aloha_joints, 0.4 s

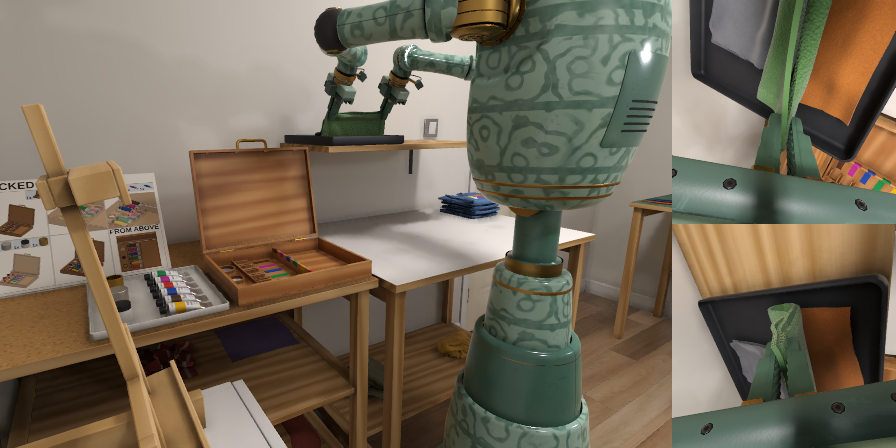R joints 83 13 -76 71 79 -96 -3, 636 -67 440, 56 -2 -83, -83 2 -56, 8. L joints 90 27 -89 78 86 -83 -12, 637 155 434, 55 0 -84, -84 2 -55, 8. Torso joints 531. Base. Camera -503 926 397, 80 -55 -23, -57 -82 0
[1.573, 0.479, -1.553, 1.363, 1.503, -1.444, -0.211, 0.07, 1.450, 0.225, -1.329, 1.233, 1.380, -1.677, -0.054, 0.08, 0.531, 0.000, 0.000, 0.000]

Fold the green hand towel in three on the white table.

[1.555, 0.484, -1.560, 1.375, 1.520, -1.453, -0.204, 0.06, 1.432, 0.224, -1.332, 1.234, 1.411, -1.696, -0.048, 0.06, 0.531, 0.000, 0.000, 0.000]
